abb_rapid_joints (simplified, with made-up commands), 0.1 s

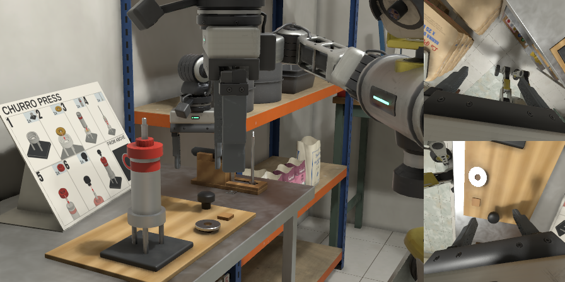R joints 120 68 -123 110 -80 82 136, 401 -328 931, -1 1 -100, 99 -14 -1, 77. L joints -18 129 34 97 128 -95 26, 390 334 1134, 0 0 -100, 0 -100 0, 110. Torso joints 370. Base. Camera 440 917 1275, -6 -97 -23, -100 6 0
T_ROB_R: MoveAbsJ [120.3,67.5,-123.5,109.8,-80.2,81.8,136.2], v10, fine, tool0;
T_ROB_R: g_MoveTo 77.4;
T_ROB_L: MoveAbsJ [-17.8,129.2,33.8,96.6,128.2,-94.8,26.2], v10, fine, tool0;
T_ROB_L: g_MoveTo 110.0;
Set_torso [370.0];
Set_base [0.0,0.0,0.0];

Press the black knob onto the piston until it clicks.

T_ROB_R: MoveAbsJ [116.3,74.7,-123.7,110.9,-85.8,80.4,131.9], v400, fine, tool0;
T_ROB_L: MoveAbsJ [-17.9,129.2,33.7,96.7,128.1,-94.7,26.2], v10, fine, tool0;
Set_base [-0.1,0.0,0.0];
